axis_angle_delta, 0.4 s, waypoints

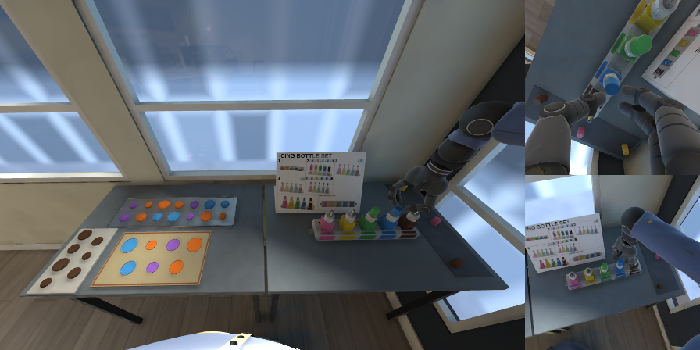R 690 -425 976, 5 4 -100, 71 70 6, 21, tips 0 -22 174, 15 23 177, -15 21 176. Base. Camera 137 11 1520, 73 17 -66, 23 -97 -1

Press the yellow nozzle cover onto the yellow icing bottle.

position: 8.1 -4.7 0.1; rotation: -0.19 0.05 0.98 5.7; gripper: 2.9; thumb: 0.0 -0.4 0.2; index: 0.0 0.3 0.1; middle: 0.0 0.4 0.2
base: 0.0 0.0 0.0
